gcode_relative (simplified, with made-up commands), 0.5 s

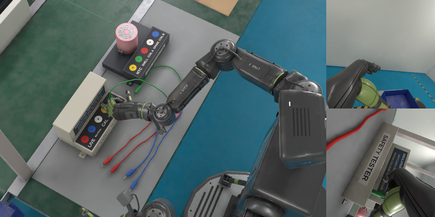R 640 -69 77, 79 -51 -35, 54 84 -1, 66, tips 15 -12 123, 11 94 126, 7 44 74, -10 40 66, -22 39 59. L 454 444 464, 85 5 -52, 1 -100 -8, 96, tips 15 12 123, 21 -106 124, 4 -106 125, -13 -107 122, -28 -104 102. Base. Camera 215 530 1546, 15 -40 -90, -90 -43 3

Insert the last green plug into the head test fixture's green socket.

T1 G91 G1 X-40.9 Y-5.7 Z12.3 A14.5 B5.8 C-7.0 S72.2
T1 M100 (index) 5.6 15.0 -2.5
T2 G91 G1 X-1.1 Y0.8 Z0.1
M100 (base) 0.1 -0.1 0.0
